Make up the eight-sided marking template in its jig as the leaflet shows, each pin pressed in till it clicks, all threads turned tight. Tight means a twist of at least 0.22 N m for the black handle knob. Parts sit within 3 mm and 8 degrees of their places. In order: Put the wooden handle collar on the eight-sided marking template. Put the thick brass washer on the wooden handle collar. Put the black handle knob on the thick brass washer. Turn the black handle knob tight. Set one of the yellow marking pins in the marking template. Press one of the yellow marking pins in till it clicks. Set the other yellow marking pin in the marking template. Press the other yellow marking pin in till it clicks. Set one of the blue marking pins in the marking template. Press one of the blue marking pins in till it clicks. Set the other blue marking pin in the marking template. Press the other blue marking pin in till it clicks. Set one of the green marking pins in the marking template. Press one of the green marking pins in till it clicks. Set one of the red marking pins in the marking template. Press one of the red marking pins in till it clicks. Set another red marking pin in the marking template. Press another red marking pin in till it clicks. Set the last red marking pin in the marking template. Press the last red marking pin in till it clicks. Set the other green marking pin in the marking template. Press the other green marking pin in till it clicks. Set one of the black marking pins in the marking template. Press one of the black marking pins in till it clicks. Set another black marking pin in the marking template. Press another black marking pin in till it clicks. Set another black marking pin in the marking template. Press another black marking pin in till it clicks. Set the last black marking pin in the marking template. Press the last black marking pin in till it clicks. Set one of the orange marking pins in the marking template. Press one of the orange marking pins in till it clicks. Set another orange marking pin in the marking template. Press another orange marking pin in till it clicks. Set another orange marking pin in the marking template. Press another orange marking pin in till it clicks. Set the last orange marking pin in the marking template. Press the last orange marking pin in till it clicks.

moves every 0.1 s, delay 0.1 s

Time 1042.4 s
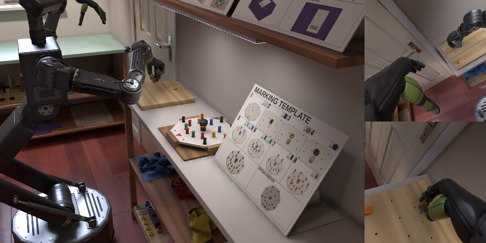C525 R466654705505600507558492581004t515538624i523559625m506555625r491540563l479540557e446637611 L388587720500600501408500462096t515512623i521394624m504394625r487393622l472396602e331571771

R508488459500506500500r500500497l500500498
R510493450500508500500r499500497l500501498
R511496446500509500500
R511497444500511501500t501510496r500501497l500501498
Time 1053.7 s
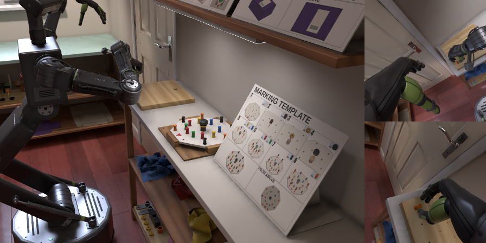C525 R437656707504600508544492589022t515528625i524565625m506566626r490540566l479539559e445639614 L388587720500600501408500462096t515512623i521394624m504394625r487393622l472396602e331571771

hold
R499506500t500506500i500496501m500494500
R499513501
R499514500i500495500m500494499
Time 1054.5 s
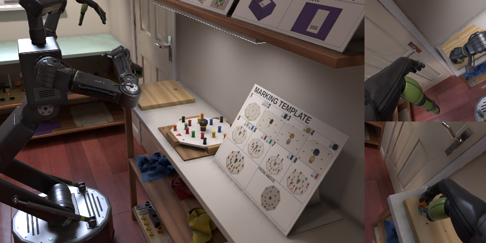C525 R437662707504600508544492589007t515535625i524558626m506557626r490540566l479539559e444642613 L388587720500600501408500462096t515512623i521394624m504394625r487393622l472396602e331571771

Rt501508497i499495498m500497498r500500499l500500499
Rt502514495i498493497m500495497r500500497l500500497
Rt502515495m499494497
R499498499t502515495i498492497m499493497r500500497
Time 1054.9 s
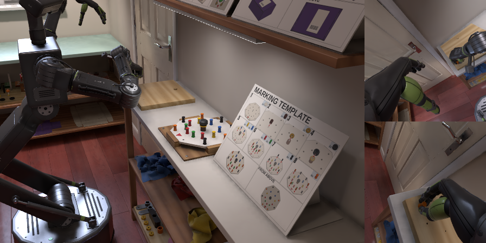C525 R437662707504600507544492589005t515536624i524556626m506556625r490540565l479539558e444642613 L388587720500600501408500462096t515512623i521394624m504394625r487393622l472396602e331571771

R499489499i498491497r500500497l501501498
R500479498l501501498
R501476495r500500497l501501498
R503479490500501500500r500500497l500500498
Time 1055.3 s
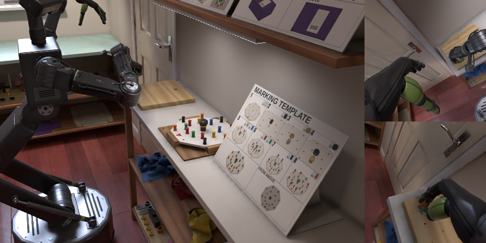C525 R437658707504600508544492589003t515537624i524556626m506555625r490540561l479540555e445640614 L388587720500600501408500462096t515512623i521394624m504394625r487393622l472396602e331571771

R509483477500504500500
R515487464500506500500r500501497l500500498
R519491455500507500500
R520495451500508501500
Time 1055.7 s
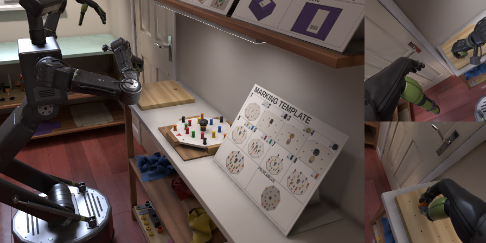C525 R440650698504600507549491587003t515537624i524556626m506555625r490540558l479540553e446636607 L388587720500600500408500462096t515512623i521394624m504394625r487393622l472396602e331571771

R521497449500509501500r499501499l500501499
R521497449499511500500e492495451
R520497450499511500500e489493452
R521498450500512500500r500502499
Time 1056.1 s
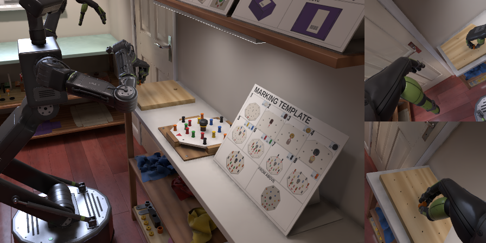C525 R450649677505600507560492579003t515537624i524556626m506555625r490542557l478541552e444636586 L388587720500600501408500462096t515512623i521394624m504394625r487393622l472396602e331571771

R521499450500512500500
R521497450499513500500
R520497450499513500500
R520498450499513500500
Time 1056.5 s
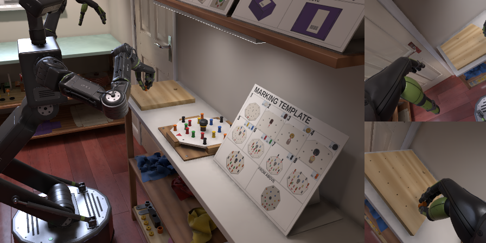C525 R459648655506600506574492567003t515537624i524556626m506555625r490543556l478541551e436633566 L388587720500600501408500462096t515512623i521394624m504394625r487393622l472396602e331571771

R521498450500514500500
R521498450500514500500
R521498450499514500500
R521498451499514500500
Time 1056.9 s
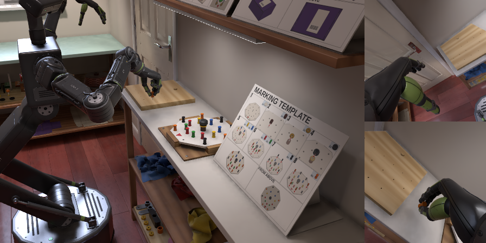C525 R468648634507600505586492551003t515537624i524556626m506555625r490543556l478541551e425629550 L388587720500600501408500462096t515512623i521394624m504394625r487393622l472396602e331571771

R521498451500514500500
R521498451500514500500
R521498451499514500500
R521498451499513500500
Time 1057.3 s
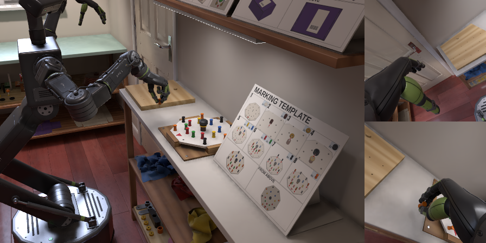C525 R477647612507600503594492532003t515537624i524556626m506555625r490543556l478541551e413622539 L388587719500600501408500462096t515512623i521394624m504394625r487393622l472396602e331571771

R521498451500512500500
R521498451500512499500
R521498451499512499500
R521498451499511500500
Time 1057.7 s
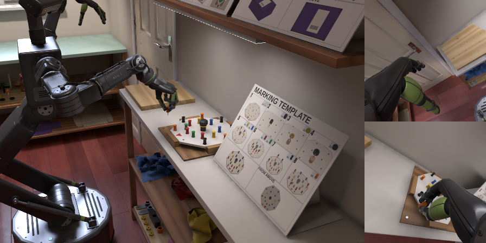C525 R486646590508600502599492514003t515537624i524556626m506555625r490543556l478541551e405616534 L388587719500600501408500462096t515512623i521394624m504394625r487393622l472396602e331571771

R521499451500510500500
R520501451500509500500
R519506455499508500500m500495498
R517510460499507500500
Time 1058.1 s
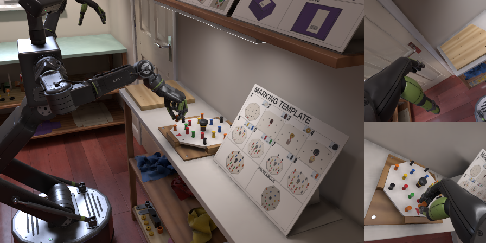C525 R496646569508600501600492498003t515537624i524556626m506555625r490543556l478541551e402614533 L388587719500600501408500462096t515512623i521394624m504394625r487393622l472396602e331571771

R511514473
R506515487499502499500
R502509496
R500502500
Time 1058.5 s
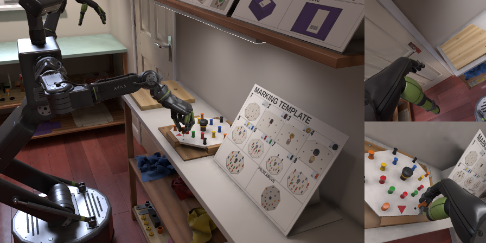C525 R501652556508600500599492492004t515537624i524556626m506555625r490543556l478541551e402614533 L388587719500600501408500462096t515512623i521394624m504394625r487393622l472396602e331571771

R499499501500500500500
hold
hold
hold
hold
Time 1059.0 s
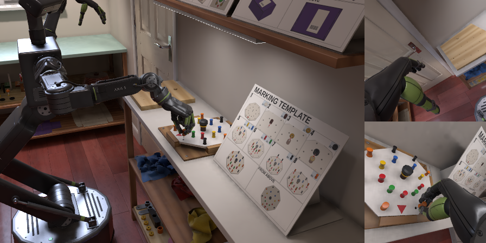C525 R501653556508600499599492492004t515537624i524556626m506555625r490543556l478541551e402614533 L388587719500600501408500462096t515512623i521394624m504394625r487393622l472396602e331571771

R499498502
R499498503
R500498503i498490496
hold
hold
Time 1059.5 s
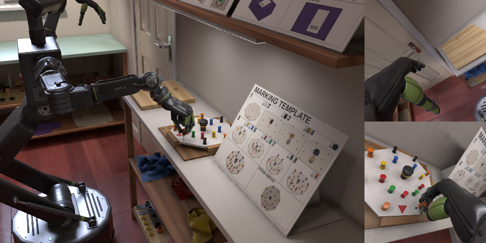C525 R501653556508600499599492492004t515537624i524556626m506555625r490543556l478541551e402614533 L388587719500600501408500462096t515512623i521394624m504394625r487393622l472396602e331571771

Rt501513496i498492497m500496498
R499500501
R499502500t502514495i498491497m500495498
R498504500
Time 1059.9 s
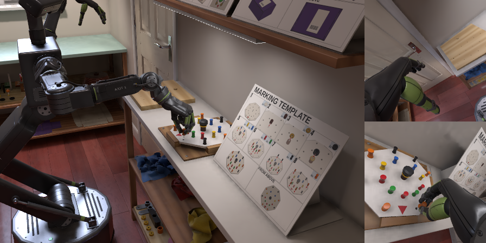C525 R501653556508600499599492492004t514537624i524556626m506555625r490543556l478541551e402614533 L388587719500600501408500462096t515512623i521394624m504394625r487393622l472396602e331571771

R498506500
R499507501
R500507501
R499509500t502515495i497490496m500494497
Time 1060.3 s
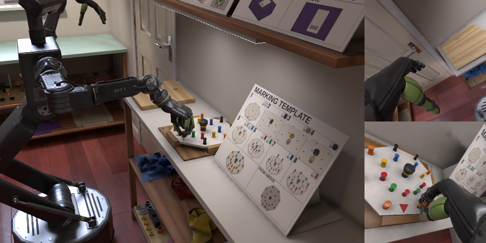C525 R501656556508600499599492491003t514537624i524556626m506555626r490543556l478541551e401614533 L388587719500600501408500462096t515512623i521394624m504394625r487393622l472396602e331571771

R499511500t503516494i497489495m500493496
R500510501t503518493i497488495m500492496
Rt503519493i498487495
hold
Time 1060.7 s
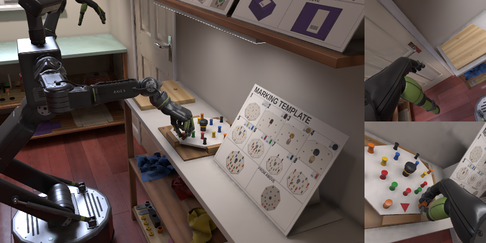C525 R501658556509600499599491491003t514537624i523556626m507555625r490543556l478541551e401614532 L387587720500600501408500462096t515512623i521394624m504394625r487393622l472396602e331571771

hold
R500504501t502512496i497493497m499495498
R500501501t500502500i499500500m500499500
R500499501t500498500i499502500m500502500
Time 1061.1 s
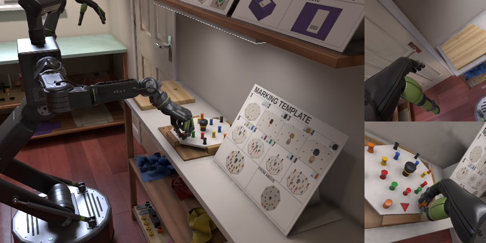C525 R501658556509600499599491491003t514537624i525555626m507555625r490543556l478541551e401614532 L387587720500600501408500462096t515512623i521394624m504394625r487393622l472396602e331571771

R500496501t500496500i500504500m500504500
R501487501t500495500i500506500m500506500r500499501l500499501
R502479501t501495500i499506500m500507500r500500503l500499504
R501484501i500503500m500504500r500498506l500499503
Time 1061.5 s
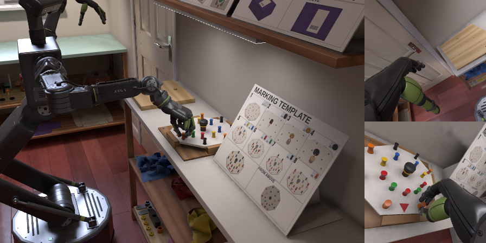C525 R501656556508600499599492492011t514533624i524560626m507559625r490543556l478541551e401614533 L388587719500600501408500462096t515512623i521394624m504394625r487393622l472396602e331571771

R500493500t501500500m500501500r500499503l501499506
Rr500497504
Rt500501500r500498504
Rt500505500i499494500m500495500r500499505l500499502
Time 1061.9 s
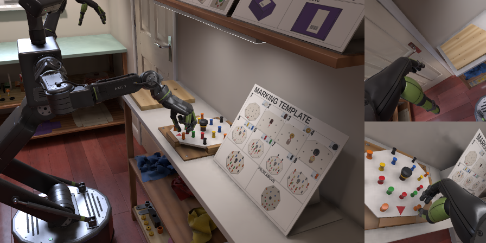C525 R501652556508600499599492492017t515531624i524563626m507563625r490541561l479540557e402614533 L388587719500600501408500462096t515512623i521394624m504394625r487393622l472396602e331571771

R500499501t500505500
Rt500505500i500493500m500495500
Rt500505500i500493500m500494500
R500500501t500504500i500493500m500494500
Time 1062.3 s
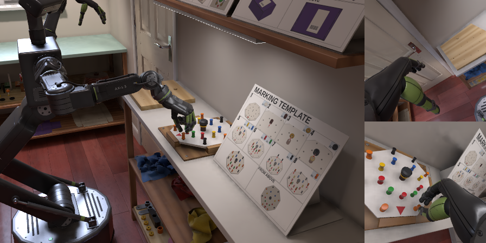C525 R501652556508600499599492492007t515536624i524557626m507558625r490540566l478539559e402615533 L388587719500600501408500462096t515512623i521394624m504394625r487393622l472396602e331571771

R500502501t500504500m500494500
R500505501t500505500
R499508501t500504499i499497499m499498499
R499510501t500505499m499497499r500501498l501501498
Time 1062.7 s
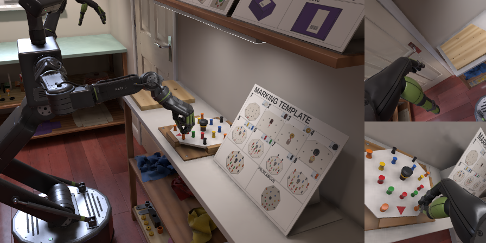C525 R502653556508600499599492492000t515540625i524551626m507551626r490540566l478539559e402615533 L388587719500600501408500462096t515512623i521394624m504394625r487393622l472396602e331571771

R499515501t500504498i499495498r500500497
R500520500l501500497
R500520500r500500497l500500498
Rm500497498
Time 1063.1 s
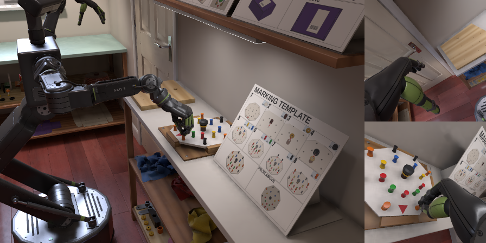C525 R501655556509600499599491492000t515542624i524550625m506552626r490540564l479539557e402614533 L387587720500600501408500462096t515512623i521394624m504394625r487393622l472396602e331571771

Rl500501499
hold
R502514500t501502500i499496499r500501499
R502503500t500494501i501505501m500505500r500501500
R502490500t500478502i503520502m501521501r500500502l500500502
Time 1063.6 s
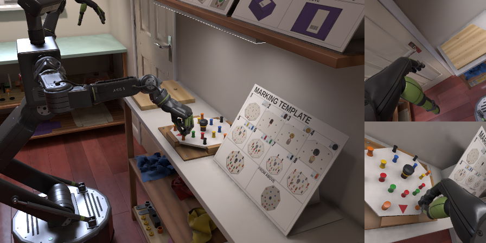C525 R501655556509600499599491491000t515543623i524550626m506552626r490541561l479540555e402614533 L387587720500600501408500462096t515512623i521394624m504394625r487393622l472396602e331571771

R502478500t500468501i500532500m500531500
R500467502t500472500i500527499m500526499
R496457508t500484499i498518497r500500502l500500502
R494449514i499508499
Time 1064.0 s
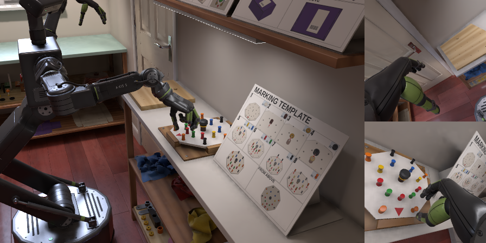C525 R502648556508600500599492492047t515515625i525577627m506579626r490541563l479540557e403615533 L388587719499600501408500462096t515512623i521394624m504394625r487393622l472396602e331571771

R491449523m500502500r500500502
R489455529l500499501e521505512 Le500500500
R489466528
R490475523
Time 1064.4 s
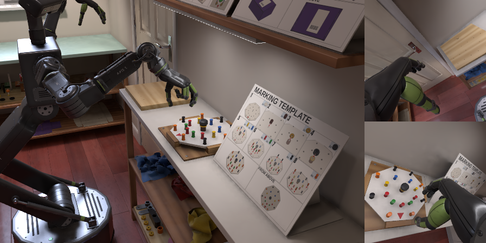C525 R498627564508600500599492492060t515509624i524585626m506584625r490541565l478540559e411618537 L388587719500600501408500462096t515512623i521394624m504394625r487393622l472396602e331571771

R494488513500500500500
hold
hold
hold
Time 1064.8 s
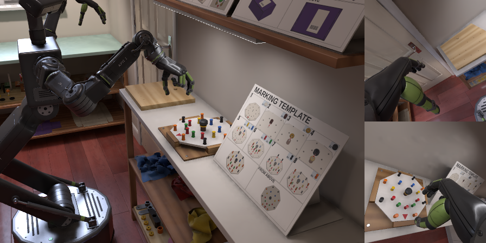C525 R495621570508600500599492492060t515509624i524585626m506584625r490541566l478539559e414618540 L388587719500600501408500462096t515512623i521394624m504394625r487393622l472396602e331571771

R499498501
hold
hold
hold
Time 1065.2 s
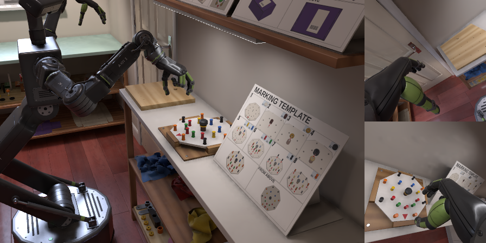C525 R495621570508600500599492492060t515509624i524585626m506584625r490541566l478539559e415618540 L388587719500600501408500462096t515512623i521394624m504394625r487393622l472396602e331571771

hold
hold
hold
hold
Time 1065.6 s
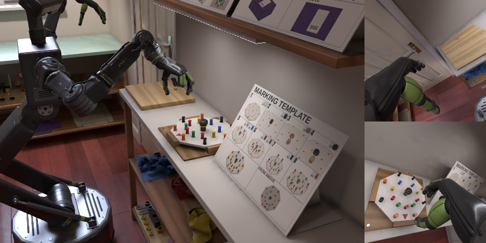C525 R495621570508600500599492492060t515509624i524585626m506584625r490541566l478539559e415618540 L388587719500600501408500462096t515512623i521394624m504394625r487393622l472396602e331571771

hold
hold
hold
hold
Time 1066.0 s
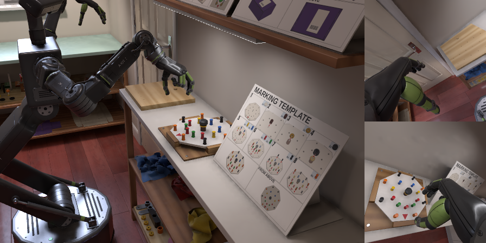C525 R495621570508600500599492492060t515509624i524585626m506584625r490541566l478539559e415618540 L388587719500600501408500462096t515512623i521394624m504394625r487393622l472396602e331571771

done
